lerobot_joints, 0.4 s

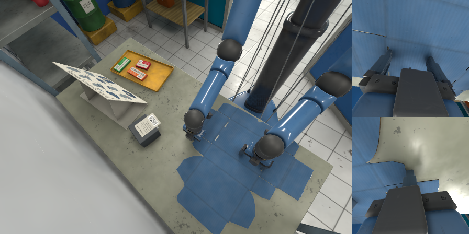R joints -5 26 61 -1 -87 9, 579 -176 12, 0 -2 -100, -6 -100 2, 0. L joints -14 18 73 0 -91 11, 528 99 15, 1 0 -100, -6 -100 0, 94. Torso joints 786. Base. Camera 791 -14 820, -28 -34 -90, -57 81 -13
{"right_j1.pos": -5.1, "right_j2.pos": 25.7, "right_j3.pos": 60.8, "right_j4.pos": -1.3, "right_j5.pos": -87.0, "right_j6.pos": 8.6, "right_grip.pos": 0, "left_j1.pos": -14.5, "left_j2.pos": 18.0, "left_j3.pos": 73.2, "left_j4.pos": 0.0, "left_j5.pos": -91.1, "left_j6.pos": 11.0, "left_grip.pos": 100, "t1.pos": 785.6, "forward.pos": 0.0, "left.pos": 0.0, "turn_left.pos": 0.0}

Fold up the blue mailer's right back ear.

{"right_j1.pos": -5.5, "right_j2.pos": 26.4, "right_j3.pos": 61.6, "right_j4.pos": -0.8, "right_j5.pos": -88.4, "right_j6.pos": 9.0, "right_grip.pos": 0, "left_j1.pos": -14.4, "left_j2.pos": 18.1, "left_j3.pos": 70.8, "left_j4.pos": 0.3, "left_j5.pos": -89.1, "left_j6.pos": 10.8, "left_grip.pos": 100, "t1.pos": 784.3, "forward.pos": 0.1, "left.pos": 0.1, "turn_left.pos": 0.0}
